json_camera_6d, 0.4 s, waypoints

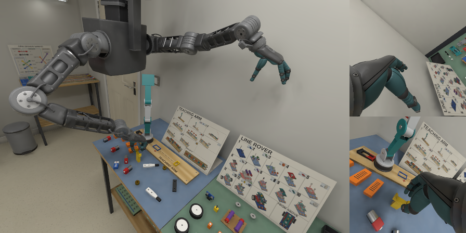R -220 201 953, -10 87 48, 80 -21 57, 30, tips 15 24 124, 24 69 126, 6 69 125, -10 40 66. L 391 -154 664, 15 79 59, -85 -19 48, 96, tips 15 12 123, 21 -106 124, 4 -106 125, -13 -107 122. Base. Camera 1591, 10 -88 -47
{"right": {"position": [-0.220, 0.201, 0.953], "rotation": [-0.597, -0.437, 0.672, 0.795, -0.214, 0.567], "gripper": 0.030, "thumb": [0.015, 0.024, 0.124], "index": [0.024, 0.069, 0.126], "middle": [0.006, 0.069, 0.125], "ring": [-0.010, 0.040, 0.066]}, "left": {"position": [0.391, -0.154, 0.664], "rotation": [-0.496, 0.579, -0.647, -0.854, -0.193, 0.483], "gripper": 0.096, "thumb": [0.015, 0.012, 0.123], "index": [0.021, -0.106, 0.124], "middle": [0.004, -0.106, 0.125], "ring": [-0.013, -0.107, 0.122]}, "base": [0.000, 0.000, 0.000]}

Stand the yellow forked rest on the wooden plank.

{"right": {"position": [-0.224, 0.228, 0.973], "rotation": [-0.597, -0.438, 0.672, 0.795, -0.214, 0.567], "gripper": 0.028, "thumb": [0.015, 0.025, 0.124], "index": [0.024, 0.067, 0.125], "middle": [0.006, 0.068, 0.125], "ring": [-0.010, 0.040, 0.066]}, "left": {"position": [0.391, -0.154, 0.664], "rotation": [-0.497, 0.578, -0.647, -0.854, -0.193, 0.483], "gripper": 0.096, "thumb": [0.015, 0.012, 0.123], "index": [0.021, -0.106, 0.124], "middle": [0.004, -0.106, 0.125], "ring": [-0.013, -0.107, 0.122]}, "base": [0.000, 0.000, 0.000]}
